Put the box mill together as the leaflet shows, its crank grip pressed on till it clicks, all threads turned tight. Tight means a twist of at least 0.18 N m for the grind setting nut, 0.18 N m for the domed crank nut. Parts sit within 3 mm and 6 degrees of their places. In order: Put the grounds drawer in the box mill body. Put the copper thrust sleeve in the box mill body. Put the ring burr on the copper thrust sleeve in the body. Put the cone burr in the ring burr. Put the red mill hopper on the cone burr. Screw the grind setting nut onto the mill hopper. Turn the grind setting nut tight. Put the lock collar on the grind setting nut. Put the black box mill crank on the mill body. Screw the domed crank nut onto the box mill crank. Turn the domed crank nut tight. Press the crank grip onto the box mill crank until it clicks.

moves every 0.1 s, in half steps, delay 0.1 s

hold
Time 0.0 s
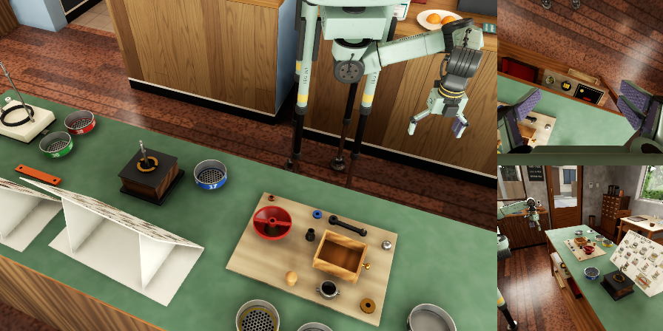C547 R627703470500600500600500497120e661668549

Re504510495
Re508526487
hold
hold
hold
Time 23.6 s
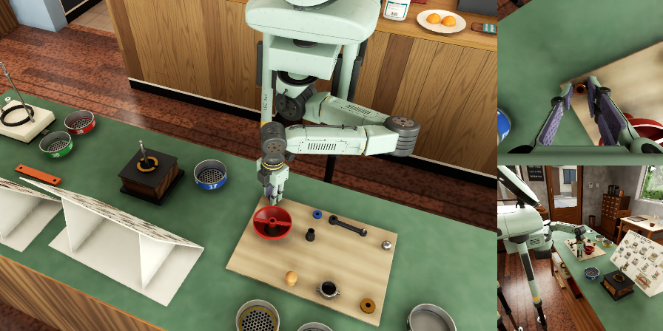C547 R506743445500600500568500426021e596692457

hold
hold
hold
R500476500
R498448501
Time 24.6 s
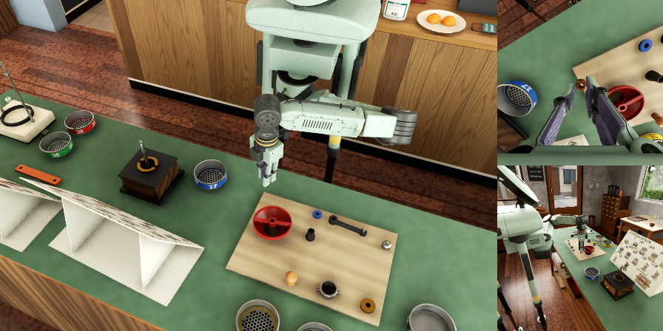C547 R499719447500600499565500424017e590680455

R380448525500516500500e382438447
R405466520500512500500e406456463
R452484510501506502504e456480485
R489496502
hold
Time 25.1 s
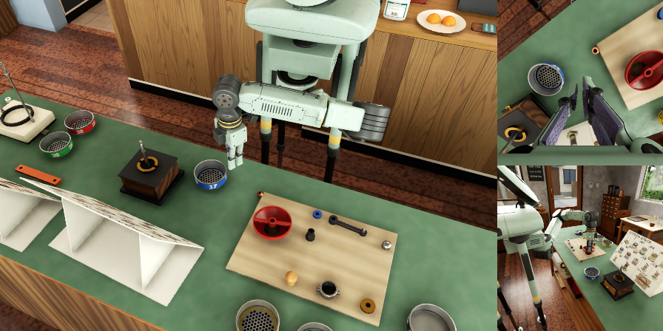C547 R478709451500600500558500418012e566666444

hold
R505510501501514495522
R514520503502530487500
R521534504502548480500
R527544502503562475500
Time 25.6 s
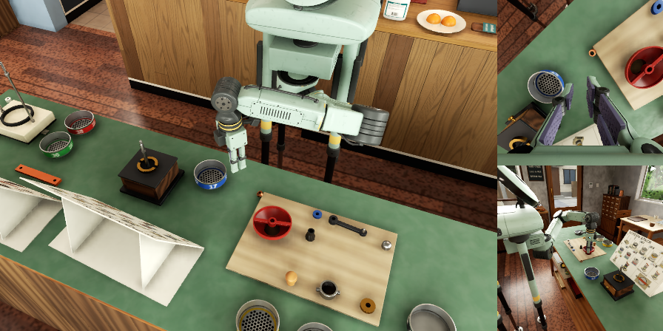C547 R480712452506600501545498411027e565668442

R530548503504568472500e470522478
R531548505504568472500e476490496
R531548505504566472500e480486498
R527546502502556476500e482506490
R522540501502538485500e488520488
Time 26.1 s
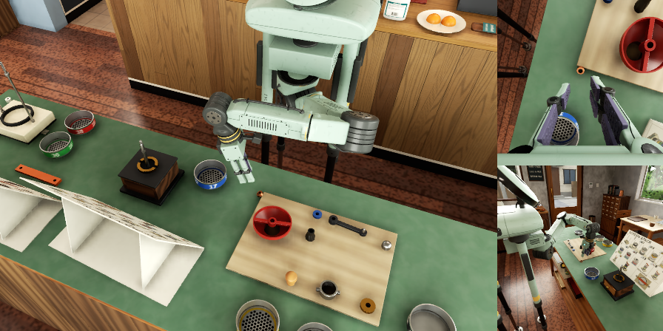C547 R489726453532595492479498402035e558672438

R514530501502518492500e499514494
R509520499501508497500e504500502
R506512499e507488508
Re504488507
R500502500
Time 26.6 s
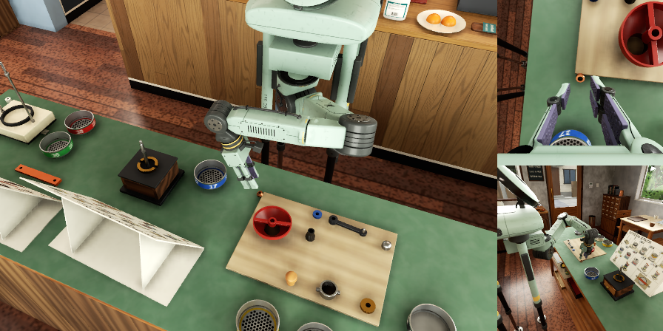C547 R491731452534593489470500404035e558672438

hold
hold
R508520498
R516542495500502500500
R519552496
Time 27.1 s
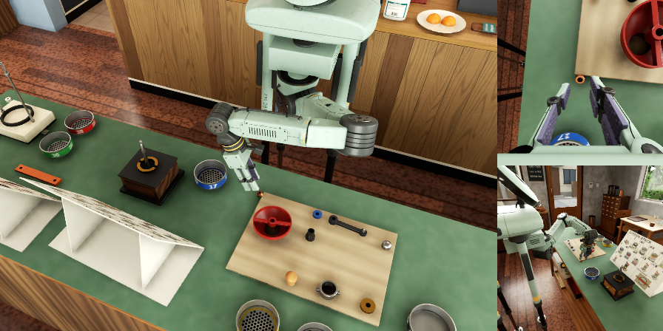C547 R493736452534593489470500405035e560675437

R516548495
R514536496
R508522498500502500478
hold
hold
